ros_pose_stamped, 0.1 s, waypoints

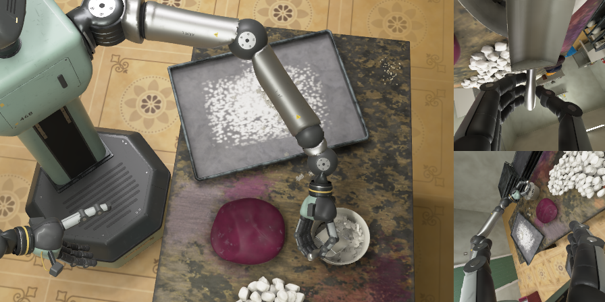R 496 -81 439, 28 78 -56, 19 -62 -76, 126, tips 0 -75 145, 23 74 147, 0 74 147, -23 74 147. L 789 342 168, 64 -57 -52, 77 47 44, 13, tips 0 18 145, 23 -12 146, 0 -13 146, -23 -13 146. Camera 996 -52 1848, -31 21 -93, 61 80 -2
right_pose: {position: {x: 0.4959, y: -0.0807, z: 0.4387}, orientation: {x: -0.884, y: -0.024, z: -0.170, w: 0.435}}
right_gripper: {position: 0.1261}
right_thumb: {thumb_x: 0.0000, thumb_y: -0.0753, thumb_z: 0.1451}
right_index: {index_x: 0.0230, index_y: 0.0736, index_z: 0.1467}
right_middle: {middle_x: 0.0000, middle_y: 0.0736, middle_z: 0.1467}
right_ring: {ring_x: -0.0230, ring_y: 0.0737, ring_z: 0.1467}
left_pose: {position: {x: 0.7890, y: 0.3423, z: 0.1682}, orientation: {x: 0.514, y: 0.705, z: -0.046, w: 0.487}}
left_gripper: {position: 0.0133}
left_thumb: {thumb_x: 0.0000, thumb_y: 0.0178, thumb_z: 0.1448}
left_index: {index_x: 0.0230, index_y: -0.0117, index_z: 0.1458}
left_middle: {middle_x: 0.0000, middle_y: -0.0132, middle_z: 0.1462}
left_ring: {ring_x: -0.0230, ring_y: -0.0135, ring_z: 0.1459}

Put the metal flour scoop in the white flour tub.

right_pose: {position: {x: 0.4950, y: -0.0800, z: 0.4391}, orientation: {x: -0.883, y: -0.023, z: -0.170, w: 0.437}}
left_pose: {position: {x: 0.7883, y: 0.3419, z: 0.1482}, orientation: {x: 0.524, y: 0.709, z: -0.029, w: 0.471}}
left_gripper: {position: 0.0000}
left_thumb: {thumb_x: 0.0000, thumb_y: -0.0107, thumb_z: 0.1305}
left_index: {index_x: 0.0230, index_y: 0.0048, index_z: 0.1382}
left_middle: {middle_x: 0.0000, middle_y: 0.0026, middle_z: 0.1394}
left_ring: {ring_x: -0.0230, ring_y: 0.0045, ring_z: 0.1379}
